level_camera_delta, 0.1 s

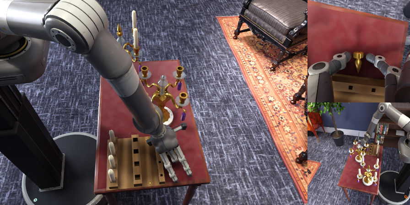R 107 893 460, 41 91 4, 22 -6 -97, 37, tips 0 -32 176, 30 122 160, 0 29 178, -30 124 157. Base. Camera 917, 2 78 63, 100 -2 0

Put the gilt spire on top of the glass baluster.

R499502499503500483501t500500500i500505496m500501500r500500501 B500500500
